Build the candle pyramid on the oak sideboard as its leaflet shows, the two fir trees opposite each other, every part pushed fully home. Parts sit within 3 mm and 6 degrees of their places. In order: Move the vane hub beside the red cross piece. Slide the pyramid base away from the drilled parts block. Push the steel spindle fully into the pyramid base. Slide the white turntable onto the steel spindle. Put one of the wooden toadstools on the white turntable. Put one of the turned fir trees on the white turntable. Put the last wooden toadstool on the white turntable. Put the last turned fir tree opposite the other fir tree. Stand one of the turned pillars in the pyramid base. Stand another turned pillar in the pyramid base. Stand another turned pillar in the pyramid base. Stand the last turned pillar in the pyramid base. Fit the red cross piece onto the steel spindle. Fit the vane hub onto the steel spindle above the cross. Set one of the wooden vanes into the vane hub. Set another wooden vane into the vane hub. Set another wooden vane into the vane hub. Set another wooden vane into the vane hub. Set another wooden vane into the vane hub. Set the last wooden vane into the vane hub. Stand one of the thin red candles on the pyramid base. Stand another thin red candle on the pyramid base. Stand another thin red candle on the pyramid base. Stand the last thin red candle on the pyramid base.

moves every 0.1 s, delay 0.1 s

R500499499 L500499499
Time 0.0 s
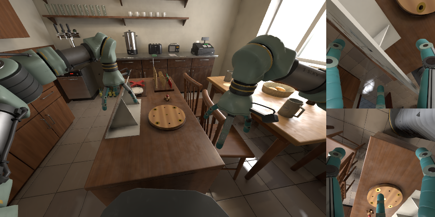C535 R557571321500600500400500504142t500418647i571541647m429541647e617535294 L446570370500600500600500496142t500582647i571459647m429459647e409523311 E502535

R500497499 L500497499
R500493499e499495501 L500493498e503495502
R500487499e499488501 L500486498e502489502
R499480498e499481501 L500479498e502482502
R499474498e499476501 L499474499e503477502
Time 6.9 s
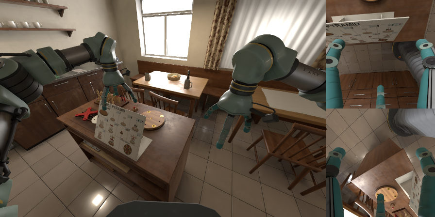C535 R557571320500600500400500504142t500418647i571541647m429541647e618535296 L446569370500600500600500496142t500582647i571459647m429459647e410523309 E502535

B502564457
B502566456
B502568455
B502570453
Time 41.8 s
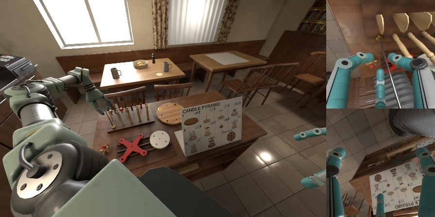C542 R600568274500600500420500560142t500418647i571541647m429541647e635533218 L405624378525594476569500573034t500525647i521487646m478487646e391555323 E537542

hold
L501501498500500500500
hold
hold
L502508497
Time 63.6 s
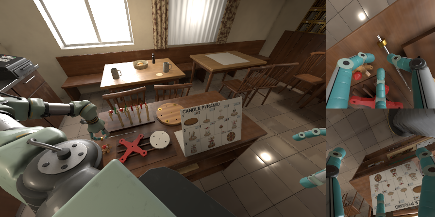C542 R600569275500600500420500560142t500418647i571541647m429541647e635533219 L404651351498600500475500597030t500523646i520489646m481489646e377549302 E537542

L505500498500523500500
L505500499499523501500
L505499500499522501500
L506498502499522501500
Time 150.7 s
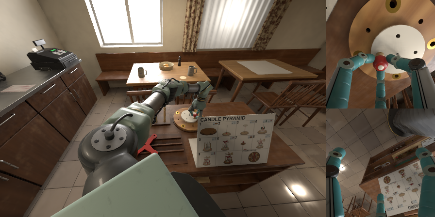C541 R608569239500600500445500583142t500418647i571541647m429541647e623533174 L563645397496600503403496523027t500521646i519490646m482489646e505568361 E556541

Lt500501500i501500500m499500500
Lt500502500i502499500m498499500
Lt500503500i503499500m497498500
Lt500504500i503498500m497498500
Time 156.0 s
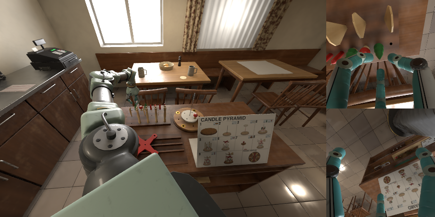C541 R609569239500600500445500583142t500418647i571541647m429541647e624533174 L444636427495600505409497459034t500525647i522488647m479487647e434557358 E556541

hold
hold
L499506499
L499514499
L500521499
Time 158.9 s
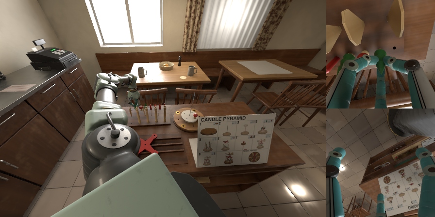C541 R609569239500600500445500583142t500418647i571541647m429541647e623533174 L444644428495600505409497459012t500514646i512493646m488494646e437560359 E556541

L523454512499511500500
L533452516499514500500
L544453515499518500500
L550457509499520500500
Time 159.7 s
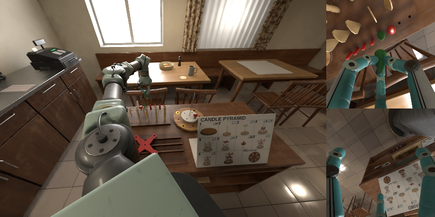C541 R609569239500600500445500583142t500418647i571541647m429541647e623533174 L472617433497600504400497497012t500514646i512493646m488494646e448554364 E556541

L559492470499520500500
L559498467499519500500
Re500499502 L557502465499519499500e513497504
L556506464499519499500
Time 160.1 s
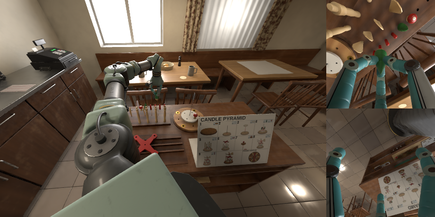C541 R609569239500600500445500583142t500418647i571541647m429541647e623533174 L493615423498600504403497522012t500514646i512493646m488494646e450553364 E556541

L555508463499519499500
L555512463499519500500
L555514464499518499500
L555516465499519499500
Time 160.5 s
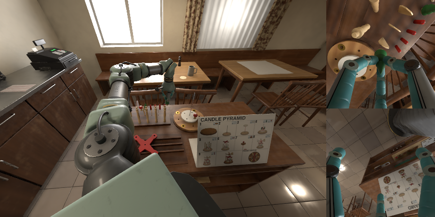C541 R609569239500600500445500583142t500418647i571541647m429541647e623533174 L513619410499600504410497544012t500514646i512493646m488494646e456553366 E556541

L555518468500520499500
L555520470500520499500
L556521475500521499500
L554522480500521499500
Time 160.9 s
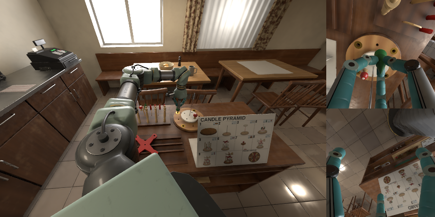C541 R609569239500600500445500583142t500418647i571541647m429541647e623533174 L533626399500600503424498564012t500514646i512493646m488494646e467555367 E556541

L543522487500517499500
L529522491500512500500
L514514495t500490495m511508493
L505506497500503499500
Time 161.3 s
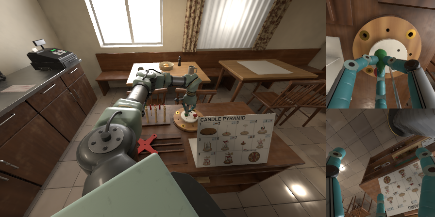C541 R608569239500600500445500583142t500418647i571541647m429541647e623533174 L547634395501600503438498578012t500514646i512493646m488494646e481560367 E556541

hold
hold
hold
hold
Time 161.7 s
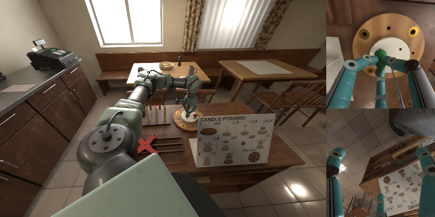C541 R608569239500600500445500583142t500418647i571541647m429541647e623533174 L548635395502600502439499579012t500514646i512493646m488494646e482561367 E556541

hold
hold
L499498500
hold
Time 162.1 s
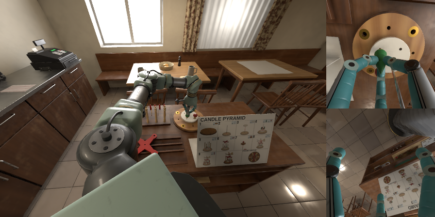C541 R608569239500600500445500583142t500418647i571541647m429541647e623533174 L548635395502600502439499579012t500514646i512493646m488494646e482561367 E556541

hold
hold
L500499498
L500500497
L499502497
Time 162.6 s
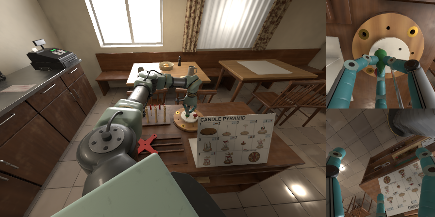C541 R608569239500600500445500583142t500418647i571541647m429541647e623533174 L548635395502600502439499579012t500514646i512493646m488494646e482561367 E556541

L499504498
L499504498499500499500
L500504498
L500503499
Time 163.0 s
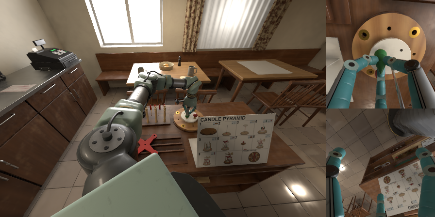C541 R608569239500600500445500583142t500418647i571541647m429541647e623533174 L548637395502600502439500579012t500514646i512493646m488494646e482562367 E556541

L499503499
hold
L499500498
hold
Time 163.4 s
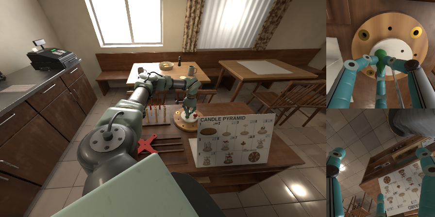C541 R608569239500600500445500583142t500418647i571541647m429541647e623533174 L548638395503600501439500579012t500514646i512493646m488494646e482563367 E556541

hold
L499501499
L499503499
L500503499i490508494m511508494
L500502498t500492496i492506495m509506495
Lt500497499i497502499m503502499
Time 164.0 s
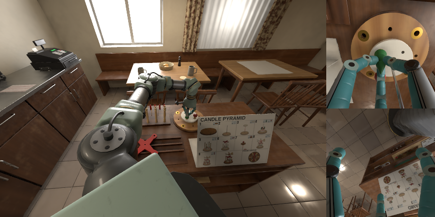C541 R608569239500600500445500583142t500418647i571541647m429541647e623533174 L547640395503600501439500579012t500514646i512493646m488494646e482563367 E556541

Lt500501500i500499500m499500500
L499498499t500502500i502499500m498499500
Lt500503500i503498500m497498500
Lt500504500i504498500m497498500
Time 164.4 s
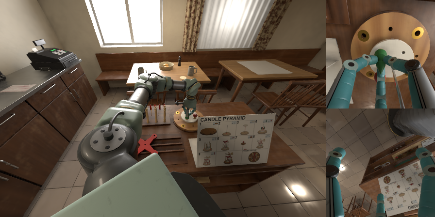C541 R608569239500600500445500583142t500418647i571541647m429541647e623533174 L548640395503600501439500579015t500516646i513492646m486493647e483564367 E556541

Lt500506500i506497500m494496500
hold
hold
hold
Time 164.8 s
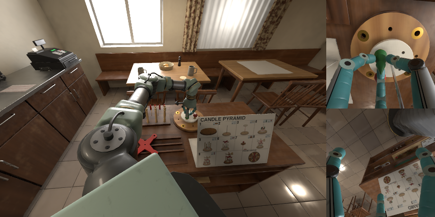C541 R608569239500600500445500583142t500418647i571541647m429541647e623533174 L548640395503600501439500579026t500521646i518490646m481490646e483564367 E556541

hold
hold
L499487498
L497474497501501500500t500506500i504497500m496497500
L488461492501503500500t500508500i506496500m494496500
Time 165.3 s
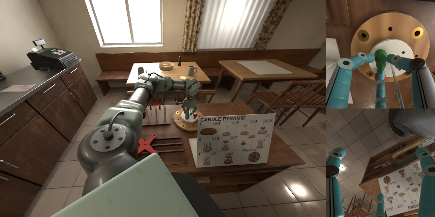C541 R608569239500600500445500583142t500418647i571541647m429541647e623533174 L548640395503600501439500579029t500522646i520489646m480489647e482563367 E556541

L476455486501507500500
L464451484500510500500
L456451487500513500500
L452456500500515500500
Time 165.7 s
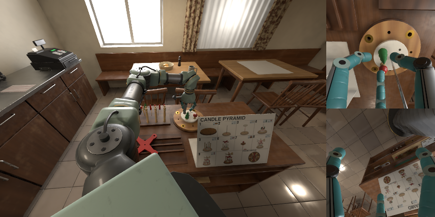C541 R608569239500600500445500583142t500418647i571541647m429541647e623533174 L541625391503600503445499583043t500530646i525485646m474485647e472556368 E556541

L450463515500517500500
L449473530500517500500t500500501
L450483539500516500500
L450495544501515500500
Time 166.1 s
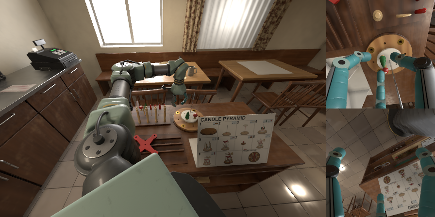C541 R609569239500600500445500583142t500418647i571541647m429541647e623533174 L524611395504600502462499592044t500530646i526485646m474485647e456550366 E556541

L451504544501515500500
L449511542501514500500
L449516539501513500500
L447521536502512500500
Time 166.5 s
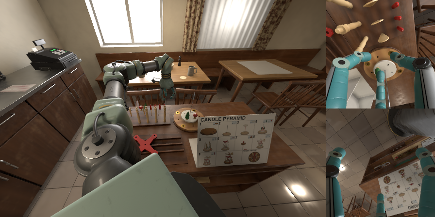C541 R609569239500600500445500583142t500418647i571541647m429541647e623533174 L507612411505600502479500598044t500530647i526485646m474485647e449551364 E556541

L446524532502511500500
L444527526502511501500
L443528521502510500500
L442530514501509500500
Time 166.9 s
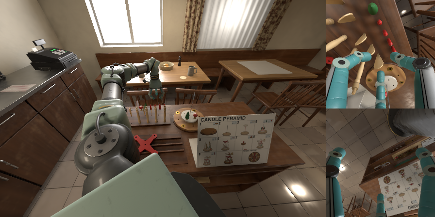C541 R609569239500600500445500583142t500418647i571541647m429541647e623533174 L488621424505600502493498600044t500530647i526485646m474485647e446554363 E556541

L441531508501508500500
L441532503501508500500
L444531501502508500500
L455529500502506500500
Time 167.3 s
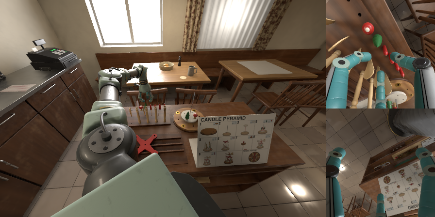C541 R609569239500600500445500583142t500418647i571541647m429541647e623533174 L467633428506600502504498600044t500530647i526485646m474485647e442557361 E556541

L469525499501504500500
L485516499
L494507499
hold
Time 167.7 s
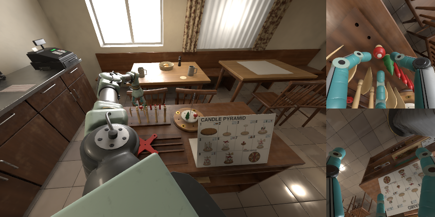C541 R609569239500600500445500583142t500418647i571541647m429541647e624533174 L455642429506600503510497599044t500530647i526485646m474485647e441560361 E556541

hold
hold
hold
hold
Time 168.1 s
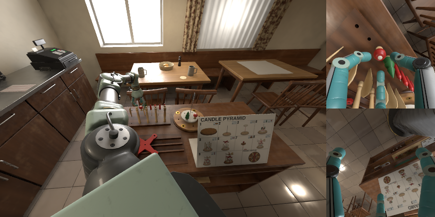C541 R609569239500600500445500583142t500418647i571541647m429541647e623533174 L454643429506600503510497599044t500530647i526485646m474485647e441561361 E556541

hold
L501498497
hold
hold
hold
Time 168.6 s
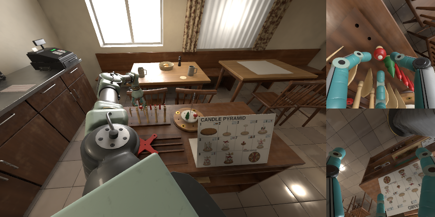C541 R609569239500600500445500583142t500418647i571541647m429541647e623533174 L454643428506600503510497599044t500530647i526485646m474485647e440561361 E556541

L500509498
L500519498
L500523498
L500519499
L500511499
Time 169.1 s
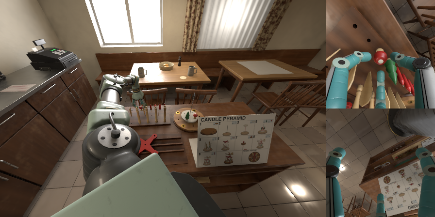C541 R609569239500600500445500583142t500418647i571541647m429541647e624533174 L454649428506600503510497599044t500530647i526485646m474485647e443563361 E556541

hold
hold
Lt500495500i497502501m504502500
Lt500487500i491505501m510506500
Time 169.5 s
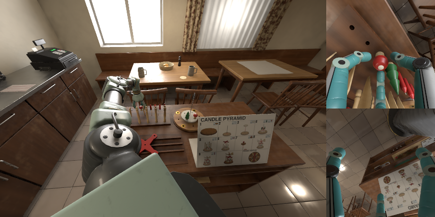C541 R609569239500600500445500583142t500418647i571541647m429541647e623533174 L454652428506600503510497599044t500530647i526485646m474485647e445565362 E556541

Li490506500m510506500
Lt500494500i495503500m505503500
Lt500497498i497502498m503501498
Lt500493497i492505496m508504496
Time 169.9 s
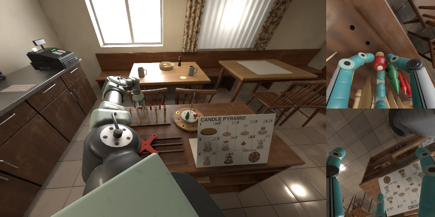C541 R609569239500600500445500583142t500418647i571541647m429541647e623533174 L454652429506600503510497599029t500521648i520488648m480489648e445565362 E556541

Lt500489495i486508493m513507493
Lt500488495i485509493m514509493
hold
hold
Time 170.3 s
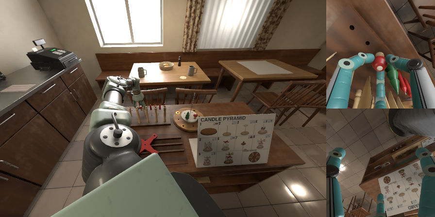C541 R609569239500600500445500583142t500418647i571541647m429541647e623533174 L454652429506600503510497599027t500519647i520489647m481489646e445565362 E556541

L500492498
L500486498m514508494
L500476498
L500468497
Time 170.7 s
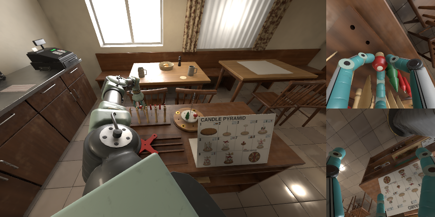C541 R609569239500600500445500583142t500418647i571541647m429541647e623533174 L454650429506600503510496599027t500519647i519489647m481489646e444564361 E556541

L499457498
L500450498
L500448498
L500451498
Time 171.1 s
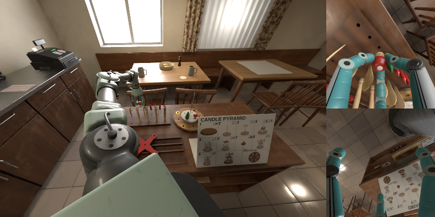C541 R609569239500600500445500583142t500418647i571541647m429541647e624533174 L454637428506600503510496599027t500519647i519489647m481489646e438558360 E556541

L500461498
L500471499
L499483499
hold
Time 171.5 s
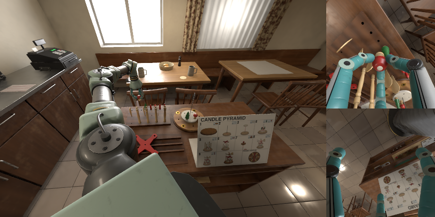C541 R609569239500600500445500583142t500418647i571541647m429541647e624533174 L454623429506600503510496599027t500519647i519489647m481489646e434555358 E556541

hold
L500498498
hold
B501500500
B508496500
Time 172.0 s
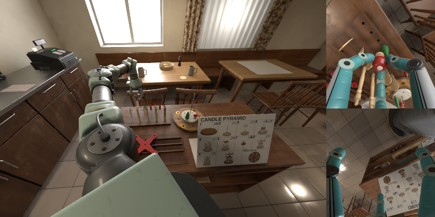C541 R609569239500600500445500583142t500418647i571541647m429541647e624533174 L454621429506600503510497599027t500519647i519489647m481489646e434555358 E556541

B520488500
B531481500
Li485507493m514507493 B537478499
B537478499
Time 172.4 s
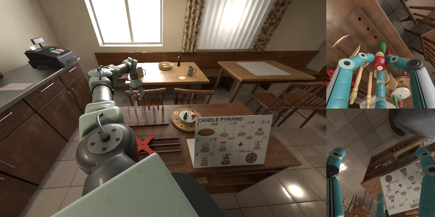C541 R610568239501600500445500583142t500418647i571541647m429541647e627533173 L456621429507600503510496599027t500519647i519489647m481489646e438555358 E556541

B529483499
B516491500
hold
hold
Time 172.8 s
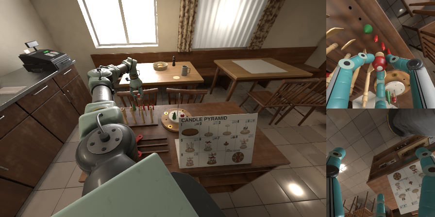C541 R607570239499600500445499583142t500418647i571541647m429541647e619533174 L452620428505600503510497599026t500519647i519488647m481489646e429555358 E556541

hold
hold
hold
hold
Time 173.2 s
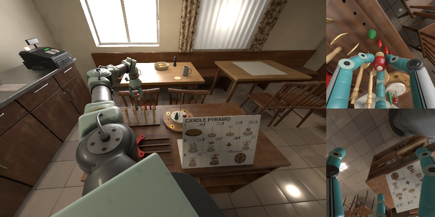C541 R609568239501600500444500583142t500418647i571541647m429541647e626533174 L455621429507600503510496599026t500519647i519488647m481489646e437555358 E556541

hold
hold
hold
hold
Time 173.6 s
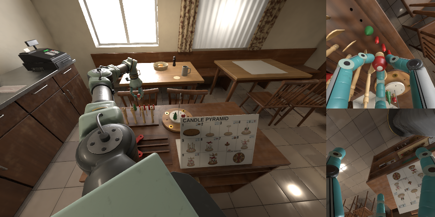C541 R609569239500600500445500583142t500418647i571541647m429541647e622533174 L454621429506600503510497599026t500519647i519488647m481489646e433555358 E556541

hold
L512498498500504500500
R502500498 L524499497500509501500
L537500496501515501500
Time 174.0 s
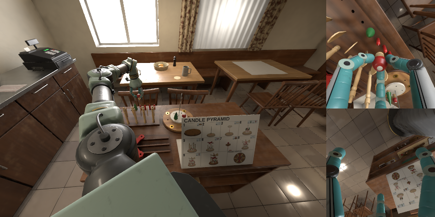C541 R609569239500600500445500583142t500418647i571541647m429541647e624533174 L455621429506600503511497599026t500519647i519488647m481489646e435555358 E556541

L543502494501519501500
L546503493500521501500
L545504491500521501500
L544505490500521501500
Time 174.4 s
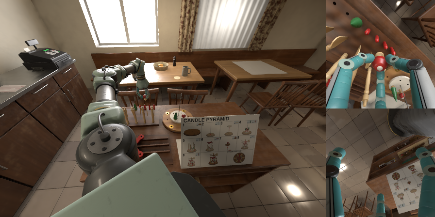C541 R609569239500600500445500583142t500418647i571541647m429541647e623533174 L469622427505600502531496595026t500519647i519488647m481489646e439555361 E556541

L542506489500522501500
L540507488500522500500
L539508487500522500500
L537508486500522500500
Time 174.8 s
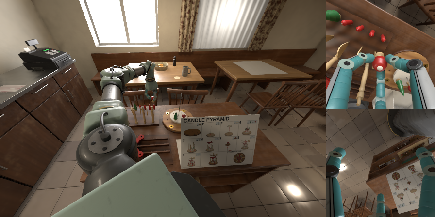C541 R609569239500600500445500583142t500418647i571541647m429541647e623533174 L484625424504600500555497583026t500519647i519488647m481489646e446556363 E556541

L536509485500521500500
L535509484500521500500
L534509484500521501500
L534509484500522501500
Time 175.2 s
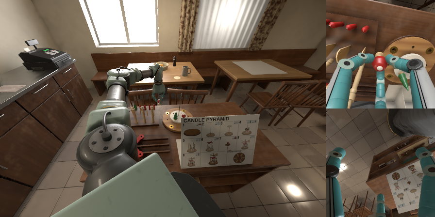C541 R609569239500600500445500583142t500418647i571541647m429541647e623533174 L497629419504600499575497566026t500519647i519488647m481489646e451557365 E556541

L533509485500522500500
L533509485500522500500
L532508485500521500500
L533508485500521500500
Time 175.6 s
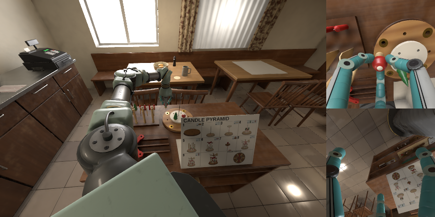C541 R609569239500600500445500583142t500418647i571541647m429541647e623533174 L509633414503600498590498543027t500519647i519488647m481489646e458559366 E556541

L532508487500521500500
L527511489500517500500
L519513492500512500500
L510510495500507500500
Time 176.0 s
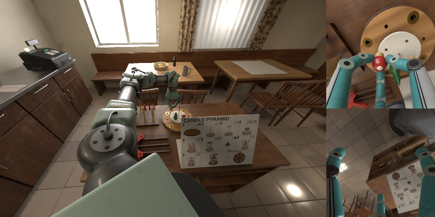C541 R609569239500600500445500583142t500418647i571541647m429541647e623533174 L520636410502600497598499519026t500519647i519488647m481489646e466561367 E556541

hold
hold
hold
hold
